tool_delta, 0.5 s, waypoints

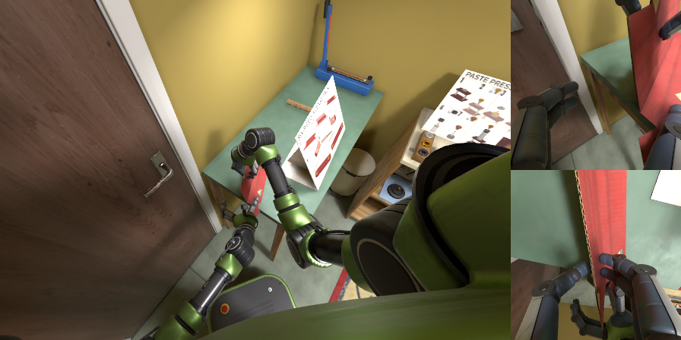R -36 752 466, 8 100 -2, 97 -8 -23, 12, tips 0 -16 145, 12 13 145, -12 13 145. L -91 810 363, -47 35 81, 88 26 40, 121, tips 0 105 125, 12 -33 147, -12 -33 147. Base. Head -20 57. Camera 1660, 0 84 54, 100 0 0

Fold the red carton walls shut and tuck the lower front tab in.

R503494485493500500503t500500500i500503501m500502501 L487499504505500510499t500498502i500500500m500500500 B500500500 E499500
